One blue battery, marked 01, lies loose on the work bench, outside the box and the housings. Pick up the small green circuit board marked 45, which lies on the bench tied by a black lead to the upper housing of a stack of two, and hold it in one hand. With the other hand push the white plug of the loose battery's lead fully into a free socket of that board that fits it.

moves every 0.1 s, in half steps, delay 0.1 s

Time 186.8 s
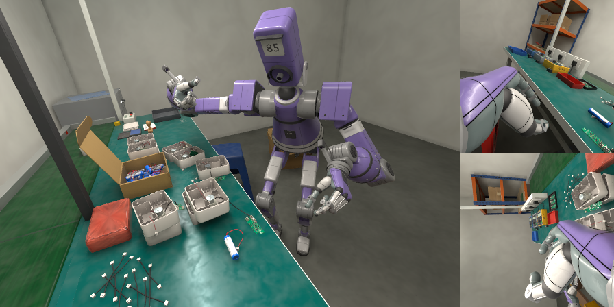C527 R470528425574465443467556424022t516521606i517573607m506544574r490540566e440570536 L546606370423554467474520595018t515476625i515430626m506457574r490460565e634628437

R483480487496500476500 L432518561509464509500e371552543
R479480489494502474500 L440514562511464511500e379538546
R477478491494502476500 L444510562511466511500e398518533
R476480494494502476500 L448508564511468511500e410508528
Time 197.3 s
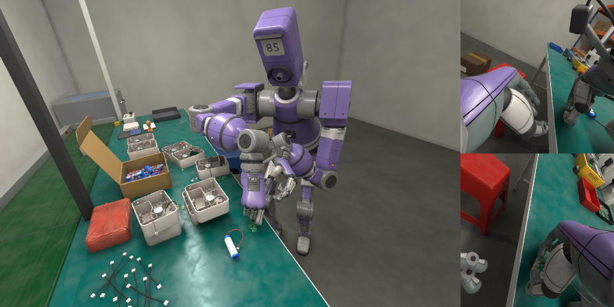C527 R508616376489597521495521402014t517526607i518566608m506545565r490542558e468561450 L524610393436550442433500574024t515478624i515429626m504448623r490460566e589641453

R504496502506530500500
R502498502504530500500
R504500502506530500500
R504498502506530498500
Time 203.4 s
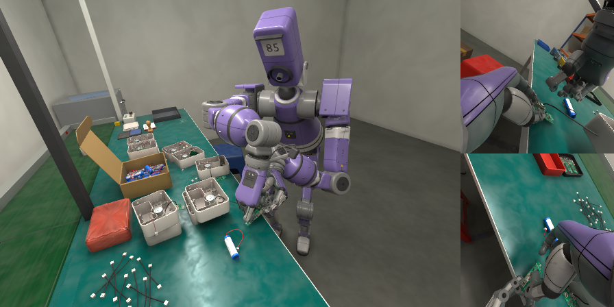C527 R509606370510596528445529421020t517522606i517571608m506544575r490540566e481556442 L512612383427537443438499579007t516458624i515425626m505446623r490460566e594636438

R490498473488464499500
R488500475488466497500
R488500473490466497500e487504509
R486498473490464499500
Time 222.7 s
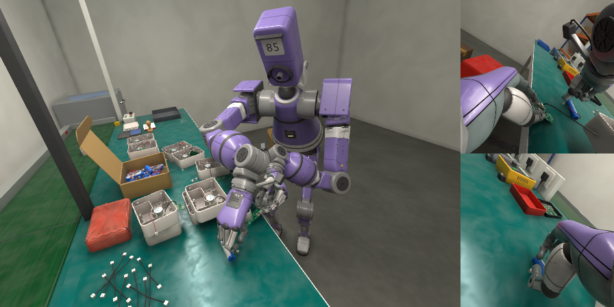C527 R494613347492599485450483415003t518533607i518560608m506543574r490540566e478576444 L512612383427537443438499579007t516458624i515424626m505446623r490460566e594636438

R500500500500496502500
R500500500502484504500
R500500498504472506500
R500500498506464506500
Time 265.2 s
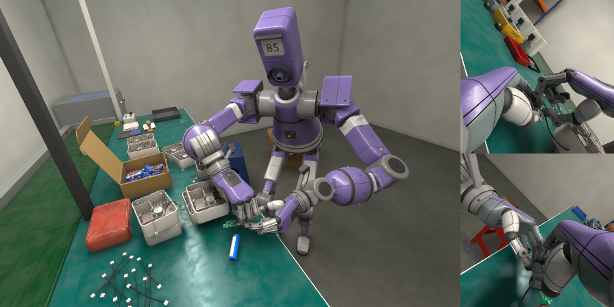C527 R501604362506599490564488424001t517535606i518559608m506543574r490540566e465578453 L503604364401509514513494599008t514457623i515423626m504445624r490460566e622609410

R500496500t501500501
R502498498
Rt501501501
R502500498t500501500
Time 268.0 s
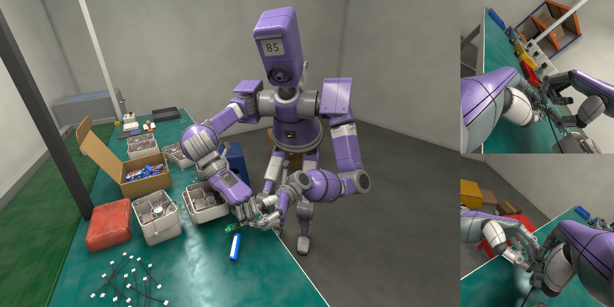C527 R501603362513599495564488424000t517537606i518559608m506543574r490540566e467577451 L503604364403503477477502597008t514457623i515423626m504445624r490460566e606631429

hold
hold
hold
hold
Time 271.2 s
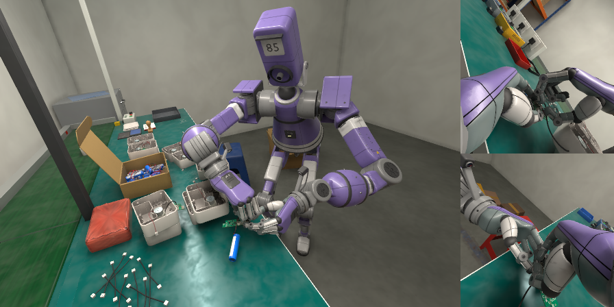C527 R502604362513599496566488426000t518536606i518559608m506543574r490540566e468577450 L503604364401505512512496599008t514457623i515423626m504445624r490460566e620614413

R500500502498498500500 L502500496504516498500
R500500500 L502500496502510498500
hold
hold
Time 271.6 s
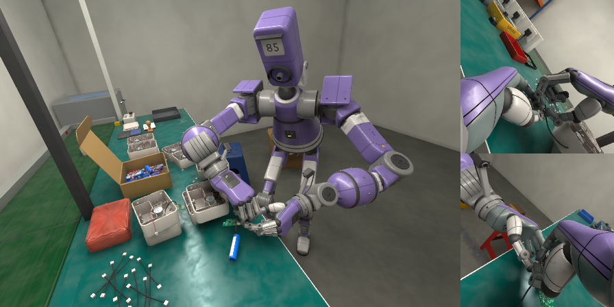C527 R502604362513599495567488427000t518536606i518559608m506543574r490540566e468577451 L503604363402506521520494598008t514457623i515423626m504445624r490460566e623605407

hold
hold
L500502502498496498500
R500502500 L500504502494492496500
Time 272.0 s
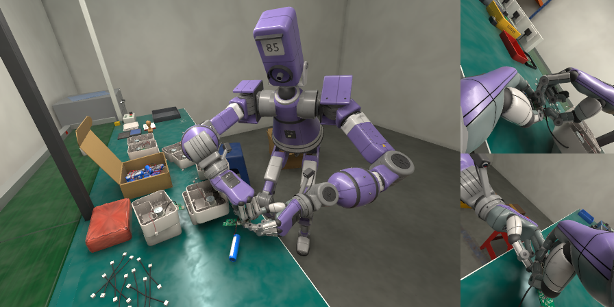C527 R502604362513599495567488427000t518536606i518559608m506543574r490540566e468577450 L503604363402506521520494598008t514457623i515423626m504445624r490460566e623604407

L498508502494492496500
R500504500 L498508502494492496500
R498504500 L498506502494490496500
R498506502 L498506504494490496500
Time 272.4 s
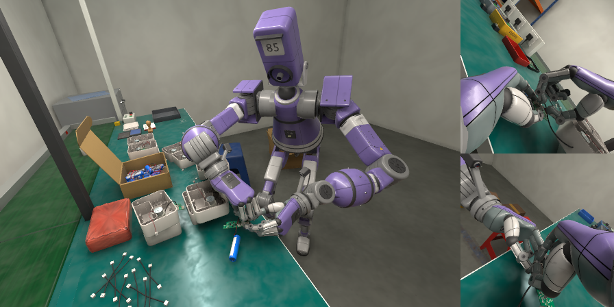C527 R502604362513599495567488427000t518536606i518559608m506543574r490540566e468578450 L503606363402510514514498599008t514457623i515423626m504445624r490460566e622609410

L498508504494490496500
R500504500 L498508502494492496500
R500504500 L498506502494492496500
R500506500 L498506504494492496500
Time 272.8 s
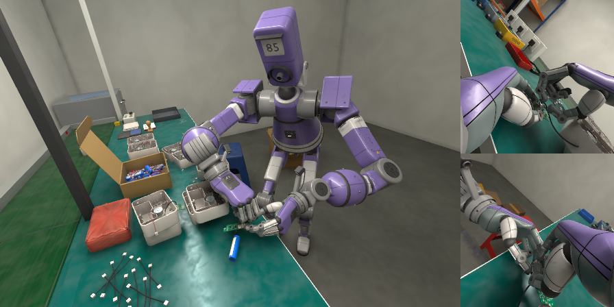C527 R502605362513599495567488427000t518536606i518559608m506543574r490540566e468578451 L503607364401514507508502600008t514457623i515423626m504445624r490460566e620614413

L496504504494490496500
R498502500 L496504504494490496500e491512509
R498498500 L498500502
R496496498
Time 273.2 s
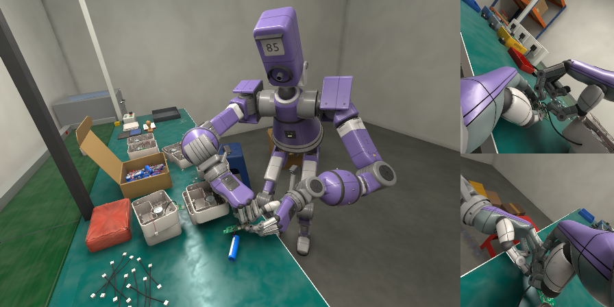C527 R501606362513599495567488427000t518536606i518559608m506543574r490540566e468579451 L502608364401516500501507600008t514457623i515423626m504445624r490460566e618618415

R496492496
R496488498
R496484498
R496482500
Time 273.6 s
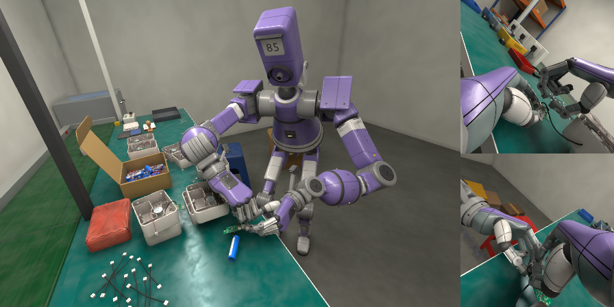C527 R501604362513599495567488427000t518536606i518559608m506543574r490540566e468578451 L502608364401516500501507600008t514457623i515423626m504445624r490460566e618617415

hold
hold
R500500500
hold
Re496490500
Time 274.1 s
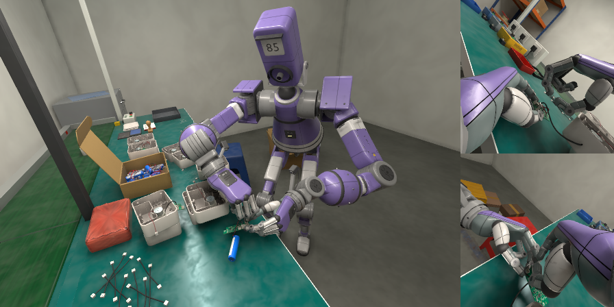C527 R500602362513599495567488427000t518536606i518559608m506543574r490540566e468576450 L502608364401516500501507600008t514457623i515423626m504445624r490460566e618617415

Re492482503
Re488472505
Re486464507
R500500500500500500500e490462503
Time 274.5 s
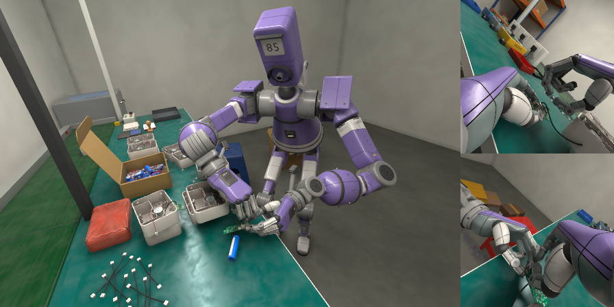C527 R500602362513599495567488427000t518536606i518559608m506543574r490540566e467573451 L502608364401516500501507600008t514457623i515423626m504445624r490460566e618617415

R500500500e492462505
Re494462504
Re496464502
Re498470502
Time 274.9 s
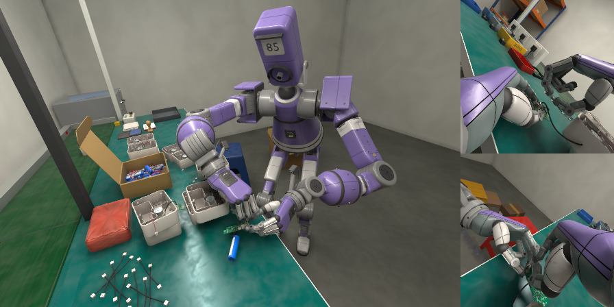C527 R500602362513599495567488427000t518536606i518559608m506543574r490540566e465565452 L502608364401516500501507600008t514457623i515423626m504445624r490460566e618617416

hold
hold
hold
hold
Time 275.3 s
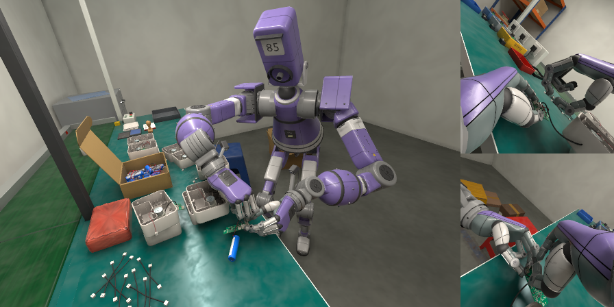C527 R500602362513599495567488427000t518536606i518559608m506543574r490540566e465561452 L502608364401516500501507600008t514457623i515423626m504445624r490460566e618617415

R500500502500516498500
R500500502498530498500
R500498504496538498500
R502498502496538496500e478466528
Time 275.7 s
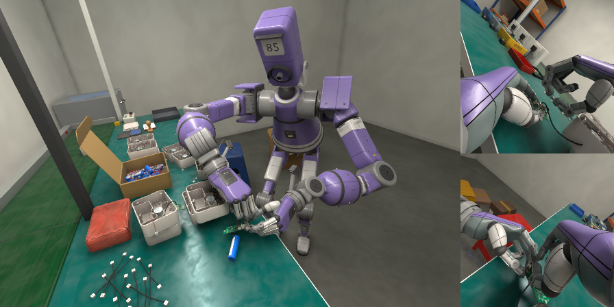C527 R500602362513599493556487418000t518536606i518558608m506543574r490540566e462560455 L502608364401516500501507600008t514457623i515423626m504445624r490460566e618617415

R500498504496538496500
R500498504496538496500
R502500504496538496500
R502500502496540496500
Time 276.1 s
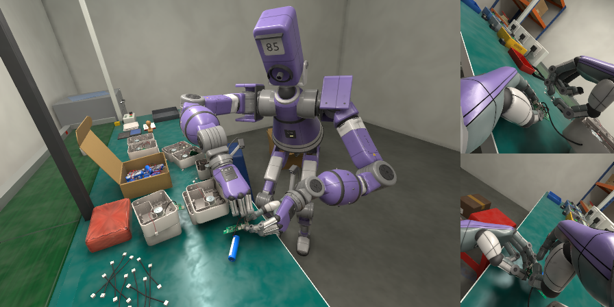C527 R500602362512598486531483407000t518536606i518558608m506543574r490540566e458552460 L502608364401516500501507600008t514457623i515423626m504445624r490460566e618617416

R500500502498540496500
R502498504498540496500
R502500504498538496500 L500500500500500498500
R502500502496538496500e514482493
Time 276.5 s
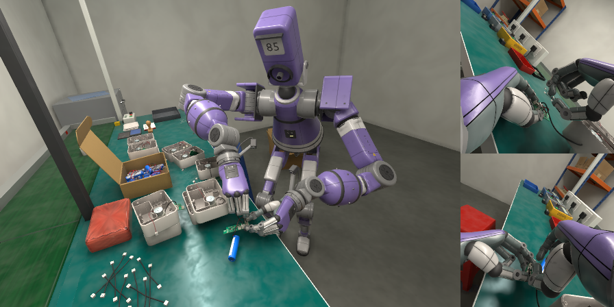C527 R501602363510598481504480402000t518536606i518558608m506543574r490540566e460544461 L502608364401516500501507600008t514457623i515423626m504445624r490460566e618617416

R502502502496540496500
R502500502496540498500
R502500502498540496500
R502500502498538496500
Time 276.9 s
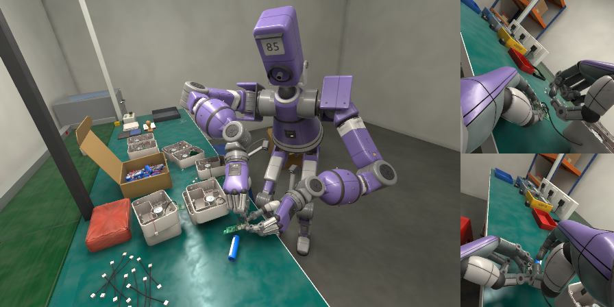C527 R501602363506597476476478406000t518536606i518558608m506543574r490540566e462542459 L502608364401517500501507600008t514457623i515423626m504445624r490460566e618617415

R504502504496538496500e525494480
R504502504496538498500
R502502502496538498500
R502502502498538498500
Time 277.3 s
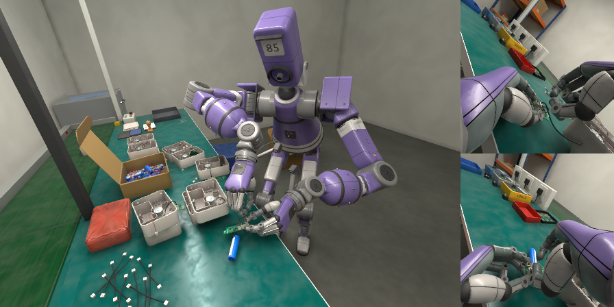C527 R501602364501596472450476417000t518536606i518558608m506543574r490540566e467541456 L502608364401517500501507600008t514457623i515423626m504445624r490460566e618617415

R502502504498538496500
R504502502498538496500
R504502502498538498500e528522472
R504502502496538498500
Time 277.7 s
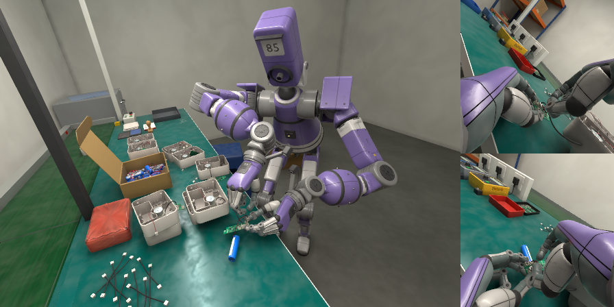C527 R501602364495595471428476434000t518536606i518558608m506543574r490540566e473542451 L502608364401517500501507600008t514457623i515423626m504445624r490460566e618617415

R502504502496538498500
R502504502498538498500
R504504502498538498500
R504504502498536498500
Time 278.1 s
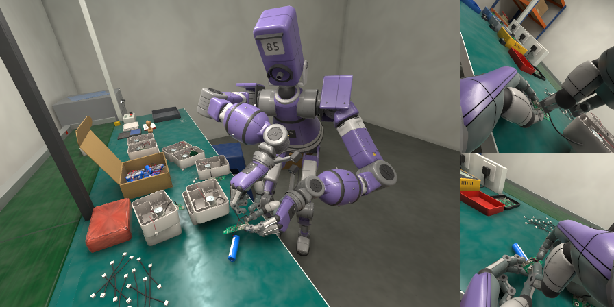C527 R502603365489595471412477458000t518536606i518558608m506543574r490540566e479546445 L502608364401517500501507600008t514457623i515423626m504445624r490460566e618617415

R502500500498522498500
R500500500
R498500500500502500500
Re504494500
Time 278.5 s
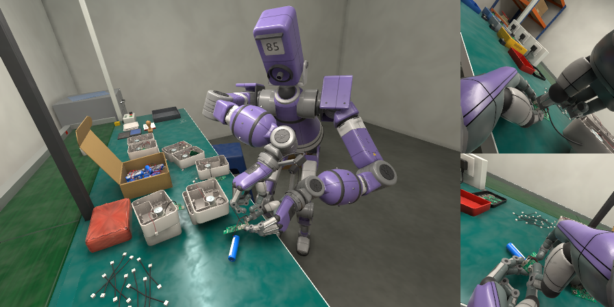C527 R502603365486595471407477470000t518536606i518558608m506543574r490540566e484548443 L502608364401517500501507600008t514457623i515423626m504445624r490460566e618617415

R500500500
hold
hold
hold
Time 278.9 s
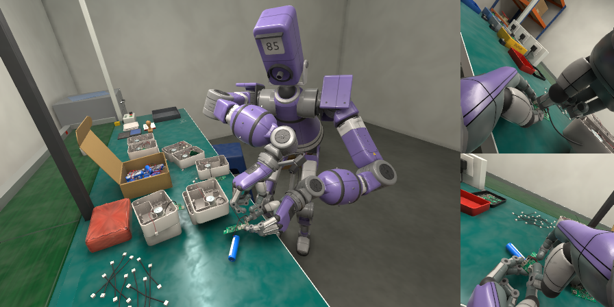C527 R502603365486595471407477471000t518536606i518558608m506543574r490540566e485547442 L502608364401517500501507600008t514457623i515423626m504445624r490460566e618616415

hold
hold
R500502498500506494500
R500506498499514488500
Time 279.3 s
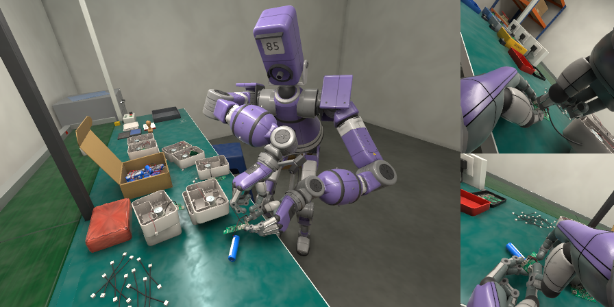C527 R502603365486595471407477471000t518536606i518558608m506543574r490540566e485547442 L502608364401517500501507600008t514457623i515423626m504445624r490460566e618617415

R500508498501518484500
R498506496501518484500
R500506496501516484500
R500508498501514484500
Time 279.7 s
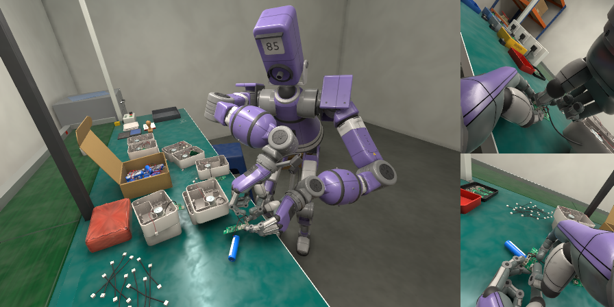C527 R502604364493596473402488483000t518536606i518558608m506543574r490540566e486550442 L502608364401517500501507600008t514457623i515423626m504445624r490460566e618617415

R500508498499510490500
R498506498
R500506498
R500506498
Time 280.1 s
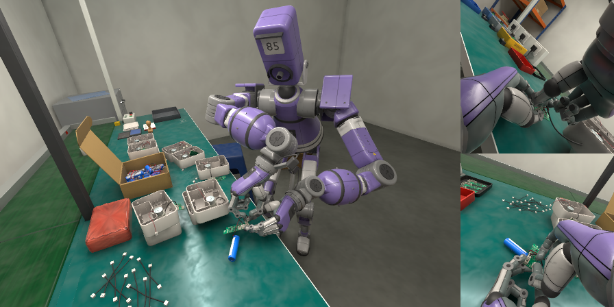C527 R502606364497596473401494488000t518536606i518558608m506543574r490540566e486552441 L502608364401517500501507600008t514457623i515423626m504445624r490460566e618617415

R500506498
hold
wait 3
R502502500
R502504498
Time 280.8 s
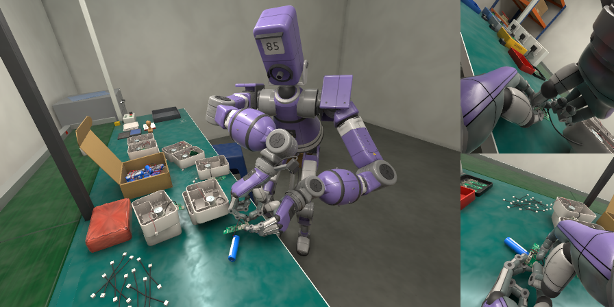C527 R502607363497596473401494488000t518536606i518558608m506543574r490540566e486552441 L502608364401517500501507600008t514457623i515423626m504445624r490460566e618617416

R500504498
hold
hold
hold
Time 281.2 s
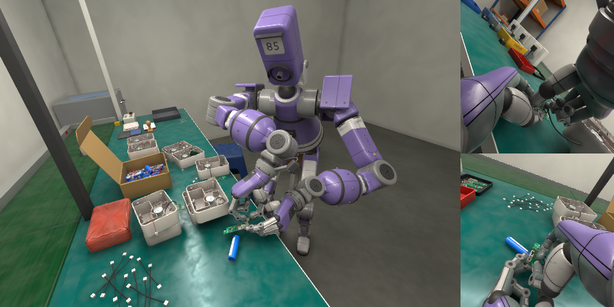C527 R502607363497596473401494488000t518536606i518558608m506543574r490540566e487553441 L502608364401517500501507600008t514457623i515423626m504445624r490460566e618617416

Rt500504500i501495500
hold
Ri500495500
Rt500498500i500499500
Rt500501498i500498498m500500499r500500499
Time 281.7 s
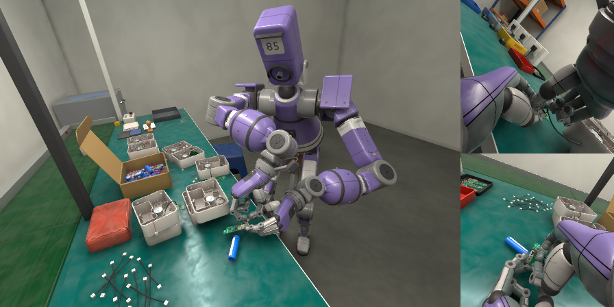C527 R502607363497596473401494488000t518538607i519555609m506543574r490540566e486553441 L502608364401517500501507600008t514457623i515423626m504445624r490460566e618617415

Rt500502498i501497498m500500497r500500497
Rt500503499
Rm500500497r500500497
Rm500500497r500500497
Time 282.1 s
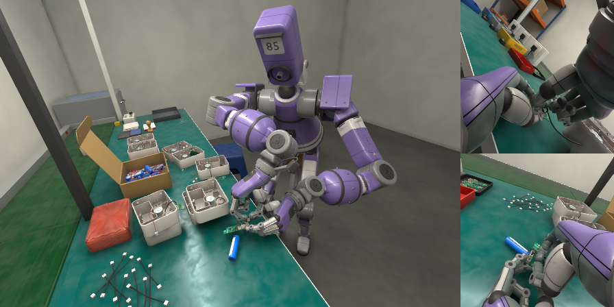C527 R502607363497596473401494488000t518538606i519554608m506543572r490541563e486553441 L502608364401517500501507600008t514457623i515423626m504445624r490460566e618617416

Rm500500497
Rm500500497r500501498
R500500500502502496500
R498500500505504492500
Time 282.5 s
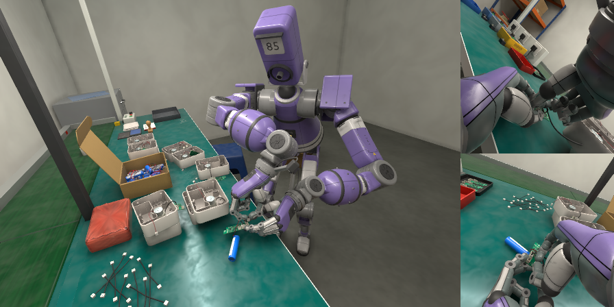C527 R502607363498596473401494488000t518538606i519554608m506543568r490541560e486553441 L502608364401517500501507600008t514457623i515423626m504445624r490460566e618617416

R494500502507504488500
R494500502505504486500
R494500500505504486500
R496500500507506486500
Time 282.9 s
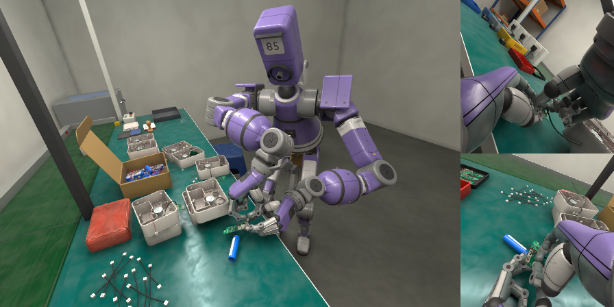C527 R501607364506597477400504491000t518538606i519554608m506543567r490542560e485553441 L502608364401517500501507600008t514457623i515423626m504445624r490460566e618617416

R494500500507506486500
R494500500507504486500
R494502500507504486500
R496502502507506486500
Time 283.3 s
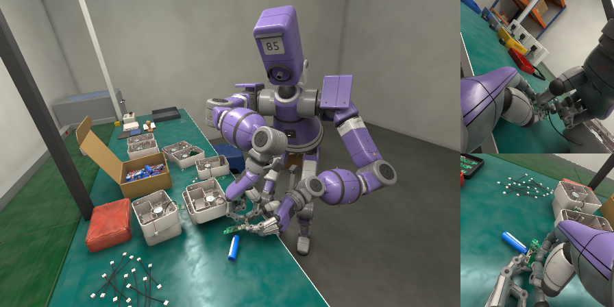C527 R501607364515597482401514495000t518538606i519554608m506543567r490542560e485554441 L502608364401517500501507600008t514457623i515423626m504445624r490460566e618617416

R496502502505504488500
hold
hold
hold
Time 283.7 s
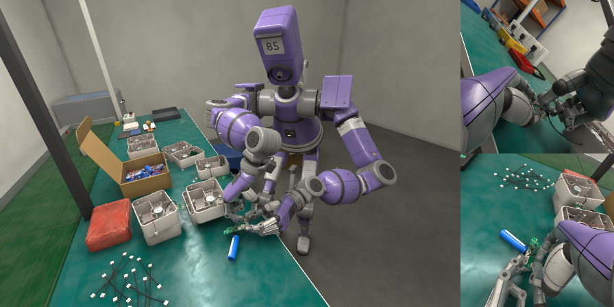C527 R500608364521596485402521498000t518538606i519554608m506543567r490542560e484555441 L502608364401517500501507600008t514457623i515423626m504445624r490460566e618617416

R500500500498504500500
R500502500496506500500
R500502500494506500500e494496502
R500502498494504500500
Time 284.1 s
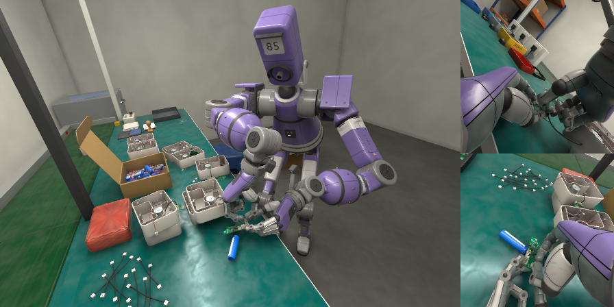C527 R500608364521596482402521500000t518538606i519554608m506543567r490542560e484555441 L502608364401517500501507600008t514457623i515423626m504445624r490460566e618617415

R502500498494504500500
R502500500494506500500
R500502500496504500500
hold
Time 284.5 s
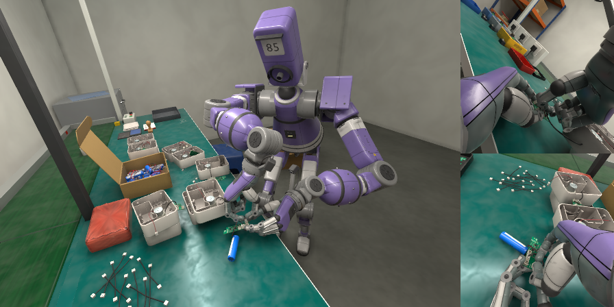C527 R500608364520595477402521503000t518538606i519554608m506543567r490542560e483555442 L502608364401517500501507600008t514457623i515423626m504445624r490460566e618617415

R500500500
hold
hold
hold
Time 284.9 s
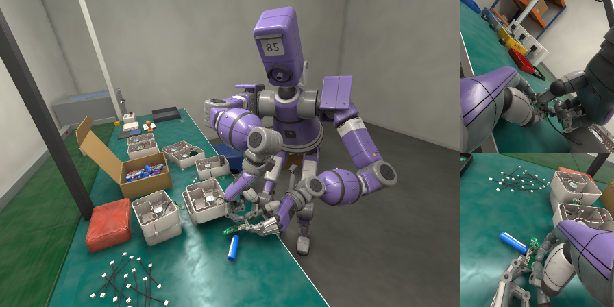C527 R500608364520595477402521503000t518538606i519554608m506543567r490542560e483555442 L502608364401517500501507600008t514457623i515423626m504445624r490460566e618617415

R500500502
hold
R502500502
hold
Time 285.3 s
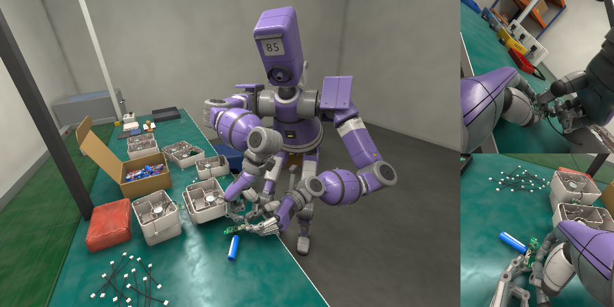C527 R501608364520595477402521503000t518538606i519554608m506543567r490542560e483555442 L502608364401517500501507600008t514457623i515423626m504445624r490460566e618617415

hold
R500502500
hold
hold
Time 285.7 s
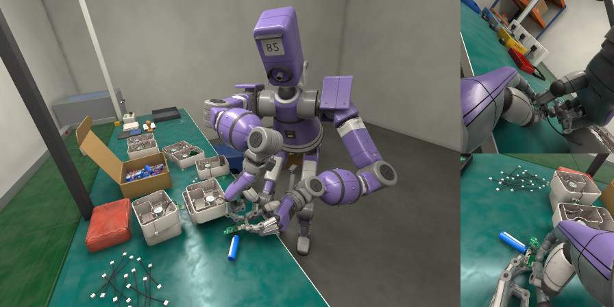C527 R501608364520595477402521503000t518538606i519554608m506543567r490542560e483555442 L502608364401517500501507600008t514457623i515423626m504445624r490460566e618617415

hold
R500500500500502500500
R500500500500504498500
R500500498502504498500
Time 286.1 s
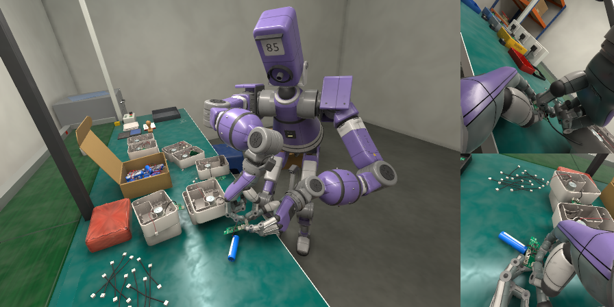C527 R501608364520595477402521504000t518538606i519554608m506543567r490542560e483555442 L502608364401517500501507600008t514457623i515423626m504445624r490460566e618617415

R498502498502504498500
R500502500504502498500
R500500500504500496500
R500500500504500496500
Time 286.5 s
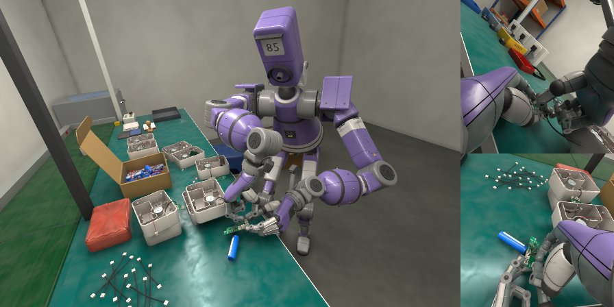C527 R501608364521595478403523506000t518538606i519554608m506543567r490542560e484555441 L502608364401517500501507600008t514457623i515423626m504445624r490460566e618617415

R500502498506500496500
R500502498506498496500
R500502500504498496500
R500500500502500498500
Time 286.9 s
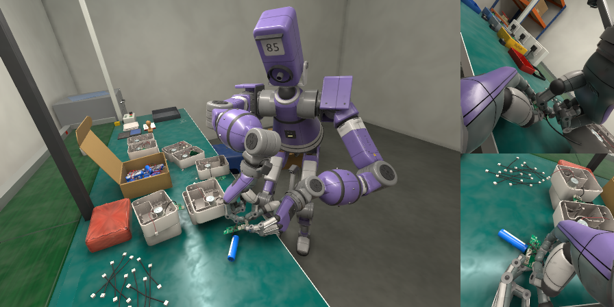C527 R501609364524595482404526506000t518538606i519554608m506543567r490542560e485556441 L502608364401517500501507600008t514457623i515423626m504445624r490460566e618617415

R500500500
hold
hold
R500502500t500504498i500496498m500501498r500501498
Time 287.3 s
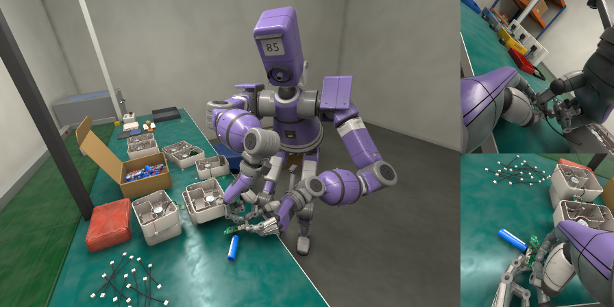C527 R501609364525595482404526507000t518538606i519554608m506543567r490542560e485556441 L502608364401517500501507600008t514457623i515423626m504445624r490460566e618617415

hold
R500504500t500505498m500500497r500501498
Ri501495498m500501498r500501498
hold
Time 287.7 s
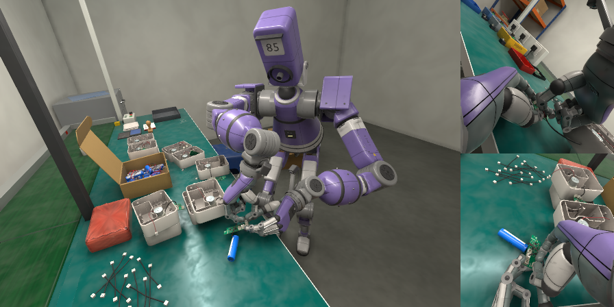C527 R501609364525595482404526507000t518538606i519554608m506544565r490543557e485556441 L502609364401517500501507600008t514457623i515423626m504445624r490460566e618617415

hold
R500500500
R500498500
hold
